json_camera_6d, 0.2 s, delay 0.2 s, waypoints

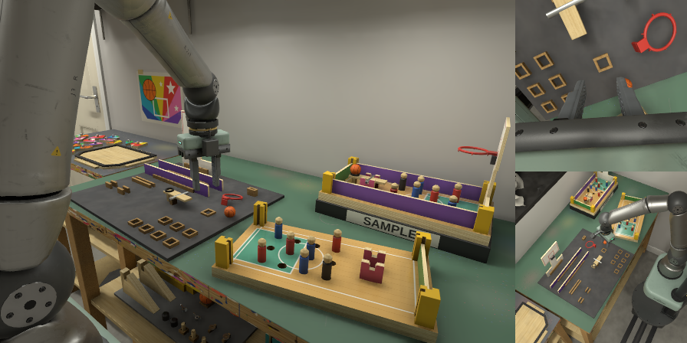R -123 27 752, 0 95 33, 84 -18 52, 40. Base. Camera 1221, 1 -94 -33
{"arm": {"position": [-0.123, 0.027, 0.752], "rotation": [-0.547, -0.274, 0.791, 0.837, -0.178, 0.517], "gripper": 0.040}, "base": [0.000, 0.000, 0.000]}

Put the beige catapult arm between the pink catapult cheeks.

{"arm": {"position": [-0.211, 0.010, 0.814], "rotation": [-0.724, -0.229, 0.651, 0.690, -0.231, 0.686], "gripper": 0.040}, "base": [0.000, 0.000, 0.000]}
